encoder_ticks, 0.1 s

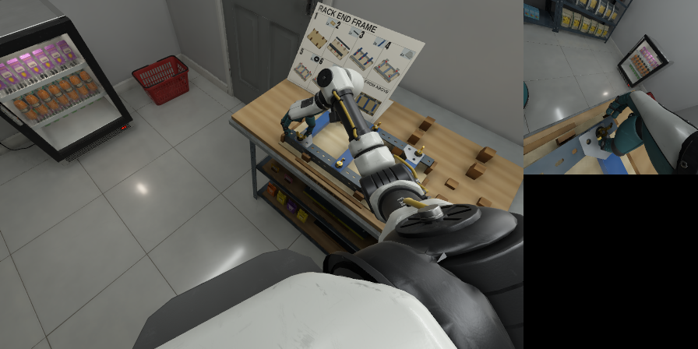R joints 24 35 79 63 -85 -57, 500 -384 102, 0 0 -100, 60 80 0, 44, tips 15 17 125, 24 76 126, 7 76 126, -10 40 66, -21 39 59. Torso joints 440. Base. Head -26 57. Camera 56 -36 709, 48 -23 -84, -44 -90 0
2325,2441,2946,2770,1082,1401,44,15,17,125,24,76,126,7,76,126,-10,40,66,-21,39,59,440,0,0,2048,1754,2701

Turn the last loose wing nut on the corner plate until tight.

2307,2444,2973,2775,1086,1418,45,18,16,125,24,77,126,6,77,125,-10,40,65,-21,39,60,440,0,0,2048,1754,2700
